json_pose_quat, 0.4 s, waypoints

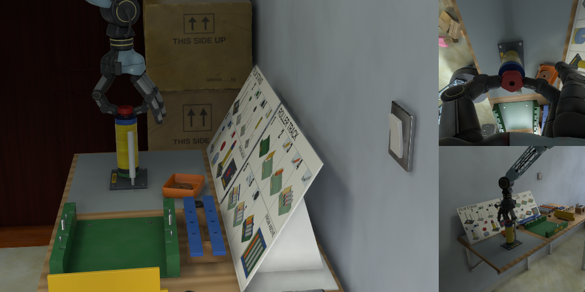R 411 752 187, 0 1 -100, 97 22 0, 36, tips 0 -30 157, 30 94 176, 0 28 160, -30 95 177. Camera 1217 -962 723, -29 90 -32, 95 30 -1
{"arm": {"position": [0.411, 0.752, 0.187], "rotation": [0.003, -0.623, -0.782, -0.003], "gripper": 0.036, "thumb": [0.000, -0.030, 0.157], "index": [0.030, 0.094, 0.176], "middle": [0.000, 0.028, 0.160], "ring": [-0.030, 0.095, 0.177]}}

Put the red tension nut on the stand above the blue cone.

{"arm": {"position": [0.408, 0.753, 0.188], "rotation": [0.002, -0.866, -0.500, -0.004], "gripper": 0.020, "thumb": [0.000, -0.017, 0.152], "middle": [0.000, 0.008, 0.150], "ring": [-0.030, 0.094, 0.177]}}
